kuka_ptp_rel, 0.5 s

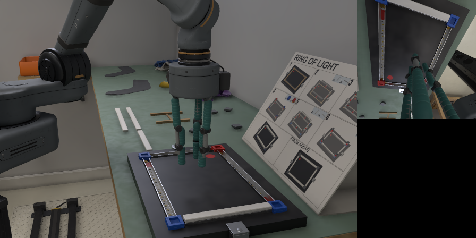R joints 19 74 28 94 -18 67 -34, 187 -438 82, 0 -1 -100, -98 -21 0, 35. Torso joints 717. Base. Camera -425 -749 381, 83 47 -30, 50 -87 0

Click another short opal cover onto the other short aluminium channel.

PTP_REL {A1 -19.42, A2 7.53, A3 -10.08, A4 17.06, A5 3.03, A6 -8.73, A7 -12.58}
